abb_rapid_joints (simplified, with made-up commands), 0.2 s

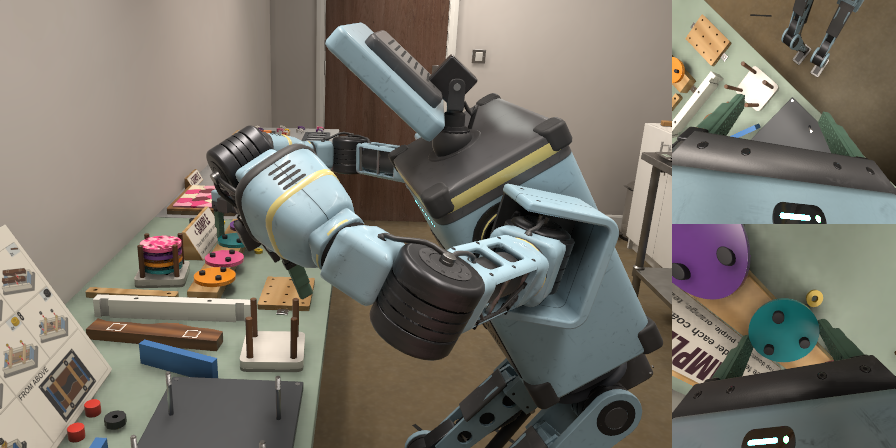R joints 112 63 -79 81 86 -92 -34, 549 -475 42, -1 -1 -100, -78 62 0, 91. L joints 133 53 -79 104 130 -97 81, 430 202 234, -28 -39 -88, -40 88 -27, 104. Torso joints 353. Base. Camera 448 1102 604, -10 -94 -32, -100 10 2
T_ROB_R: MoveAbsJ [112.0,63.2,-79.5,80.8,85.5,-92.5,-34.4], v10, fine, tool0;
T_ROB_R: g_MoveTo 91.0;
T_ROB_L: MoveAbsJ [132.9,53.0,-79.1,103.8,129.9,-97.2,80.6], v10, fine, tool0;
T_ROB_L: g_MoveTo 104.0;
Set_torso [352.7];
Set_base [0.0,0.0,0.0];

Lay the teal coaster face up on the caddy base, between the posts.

T_ROB_R: MoveAbsJ [113.4,63.3,-78.7,80.9,85.8,-94.6,-34.3], v30, fine, tool0;
T_ROB_R: g_MoveTo 81.1;
T_ROB_L: MoveAbsJ [132.6,53.0,-79.0,103.7,130.5,-96.5,81.5], v10, fine, tool0;
Set_base [-0.2,-0.1,0.0];
